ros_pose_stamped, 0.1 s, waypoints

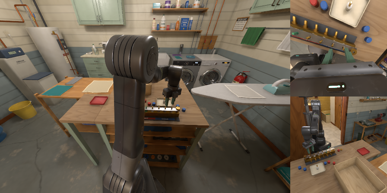R 339 -371 983, 0 1 -100, 2 -100 -1, 39. Base. Camera -87 -32 1415, 76 -28 -58, -35 -94 0
pose: {position: {x: 0.3392, y: -0.3711, z: 0.9835}, orientation: {x: -1.000, y: -0.008, z: -0.001, w: 0.003}}
gripper: {position: 0.0387}
base: {forward: 0.0000, left: 0.0000, turn_left: 0.000}

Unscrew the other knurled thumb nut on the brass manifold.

pose: {position: {x: 0.3146, y: -0.4311, z: 0.9740}, orientation: {x: -0.944, y: 0.330, z: 0.000, w: 0.002}}
base: {forward: 0.0007, left: 0.0003, turn_left: -0.001}
